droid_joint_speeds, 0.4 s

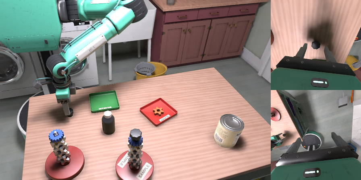R joints 138 28 -124 70 -50 99 -149, 636 -257 409, 0 0 -100, 0 -100 0, 110. L joints 112 39 -123 111 101 -66 154, 530 178 53, 0 -1 -100, -100 1 0, 62. Torso joints 466. Base. Camera 1256 330 737, -75 14 -65, 17 98 2

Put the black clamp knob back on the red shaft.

[0.00, 0.00, 0.00, 0.00, 0.00, 0.00, 0.00, 0.00, -0.05, -0.01, -0.02, 0.00, -0.06, 0.04, 0.06, 0.44, 0.000, 0.000, 0.000, 0.000]
